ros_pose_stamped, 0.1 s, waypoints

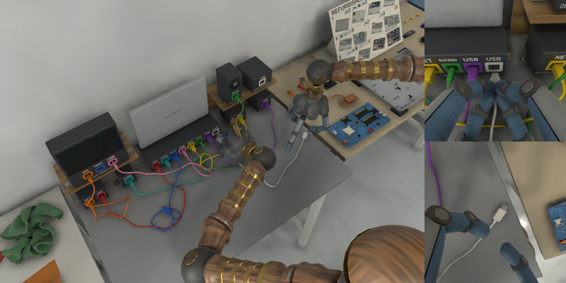R 664 -228 71, 0 0 -100, -94 -34 0, 29, tips 0 -24 163, 146 0 157, 0 24 163, -146 0 157. L 815 52 43, 84 -2 -55, 37 -72 59, 6, tips 0 13 179, 12 0 179, 1 -13 179, -13 1 179. Base. Camera 87 530 1184, 52 -30 -80, -56 -83 -5
right_pose: {position: {x: 0.6640, y: -0.2277, z: 0.0705}, orientation: {x: -0.820, y: 0.573, z: 0.000, w: 0.000}}
right_gripper: {position: 0.0287}
right_thumb: {thumb_x: 0.0000, thumb_y: -0.0242, thumb_z: 0.1628}
right_index: {index_x: 0.1462, index_y: 0.0000, index_z: 0.1572}
right_middle: {middle_x: 0.0002, middle_y: 0.0242, middle_z: 0.1625}
right_ring: {ring_x: -0.1459, ring_y: -0.0002, ring_z: 0.1575}
left_pose: {position: {x: 0.8149, y: 0.0521, z: 0.0432}, orientation: {x: 0.817, y: 0.324, z: 0.438, w: 0.186}}
left_gripper: {position: 0.0057}
left_thumb: {thumb_x: 0.0000, thumb_y: 0.0126, thumb_z: 0.1792}
left_index: {index_x: 0.0124, index_y: 0.0000, index_z: 0.1794}
left_middle: {middle_x: 0.0006, middle_y: -0.0127, middle_z: 0.1791}
left_ring: {ring_x: -0.0127, ring_y: 0.0007, ring_z: 0.1791}
base: {forward: 0.0000, left: 0.0000, turn_left: 0.000}

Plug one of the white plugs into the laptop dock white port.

right_pose: {position: {x: 0.6637, y: -0.2282, z: 0.0696}, orientation: {x: -0.819, y: 0.573, z: 0.001, w: 0.002}}
right_gripper: {position: 0.0290}
right_thumb: {thumb_x: 0.0000, thumb_y: -0.0239, thumb_z: 0.1629}
right_index: {index_x: 0.1462, index_y: 0.0000, index_z: 0.1579}
right_middle: {middle_x: 0.0002, middle_y: 0.0235, middle_z: 0.1618}
right_ring: {ring_x: -0.1453, ring_y: -0.0002, ring_z: 0.1581}
left_pose: {position: {x: 0.8225, y: 0.0525, z: 0.0443}, orientation: {x: 0.817, y: 0.323, z: 0.438, w: 0.189}}
left_gripper: {position: 0.0000}
left_thumb: {thumb_x: 0.0000, thumb_y: 0.0117, thumb_z: 0.1788}
left_index: {index_x: 0.0115, index_y: -0.0001, index_z: 0.1790}
left_middle: {middle_x: -0.0104, middle_y: 0.0034, middle_z: 0.1684}
left_ring: {ring_x: 0.0057, ring_y: -0.0113, ring_z: 0.1671}
base: {forward: 0.0000, left: 0.0006, turn_left: 0.000}
